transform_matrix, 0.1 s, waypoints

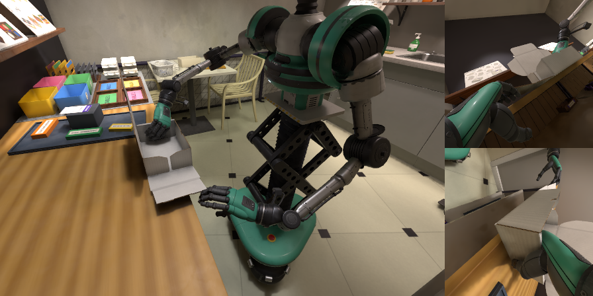R 573 -137 844, 69 -7 -72, -13 97 -22, 4, tips 17 38 123, 23 57 124, 4 56 124, -12 52 120, -28 58 109. L 434 252 797, 72 -47 -52, -43 28 -86, 72, tips 15 -4 124, 21 -90 125, 4 -90 125, -13 -90 122, -28 -93 108. Base. Camera 543 657 1291, -27 -78 -57, -94 33 0
right matrix: -0.711 -0.132 0.691 0.573 -0.249 0.966 -0.072 -0.137 -0.658 -0.223 -0.719 0.844; gripper: 0.004; thumb: 0.017 0.038 0.123; index: 0.023 0.057 0.124; middle: 0.004 0.056 0.124; ring: -0.012 0.052 0.120; little: -0.028 0.058 0.109
left matrix: -0.545 -0.434 0.718 0.434 -0.839 0.281 -0.467 0.252 0.001 -0.856 -0.517 0.797; gripper: 0.072; thumb: 0.015 -0.004 0.124; index: 0.021 -0.090 0.125; middle: 0.004 -0.090 0.125; ring: -0.013 -0.090 0.122; little: -0.028 -0.093 0.108
base: 0.000 0.000 0.000

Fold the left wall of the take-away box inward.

right matrix: -0.706 -0.132 0.696 0.573 -0.258 0.963 -0.079 -0.139 -0.660 -0.235 -0.714 0.841; gripper: 0.000; thumb: 0.010 0.069 0.107; index: 0.020 0.040 0.116; middle: 0.004 0.054 0.123; ring: -0.011 0.049 0.119; little: -0.028 0.059 0.109
left matrix: -0.597 -0.444 0.668 0.440 -0.802 0.336 -0.494 0.246 -0.005 -0.831 -0.557 0.836; middle: 0.004 -0.091 0.125; ring: -0.013 -0.091 0.122
